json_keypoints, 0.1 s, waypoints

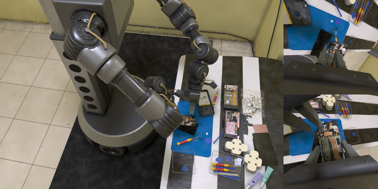R 395 -211 125, 54 -26 -80, 4 -94 34, 72. L 459 -168 140, 1 -44 -90, 3 -90 44, 26. Camera 418 -799 1203, -17 53 -83, 98 20 -7
{"right": {"points": [330.3, -179.8, 220.5, 393.6, -168.4, 109.3, 397.1, -254.6, 140.2]}, "left": {"points": [458.0, -115.8, 247.8, 459.7, -188.8, 149.8, 458.5, -147.4, 129.8]}}

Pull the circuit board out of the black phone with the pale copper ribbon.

{"right": {"points": [330.5, -180.1, 220.3, 394.0, -173.3, 110.9, 397.0, -250.3, 138.4]}, "left": {"points": [457.3, -121.0, 241.6, 459.5, -194.0, 143.7, 458.3, -152.6, 123.6]}}
